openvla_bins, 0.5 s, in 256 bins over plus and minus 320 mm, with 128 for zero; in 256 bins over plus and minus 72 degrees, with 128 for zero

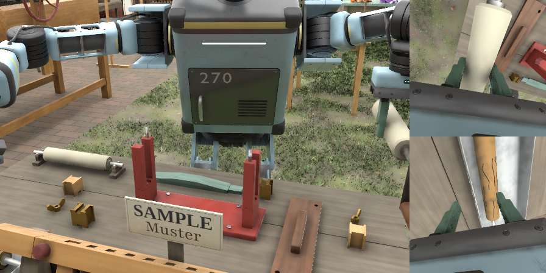R -489 137 884, -7 98 20, -31 17 -93, 66. L 368 -9 798, 0 92 40, -98 -8 18, 44. Base. Camera 581, -1 -92 -39

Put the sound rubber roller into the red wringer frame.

148 98 174 139 123 122 154 128 128 128 128 128 128 78 128 128 128
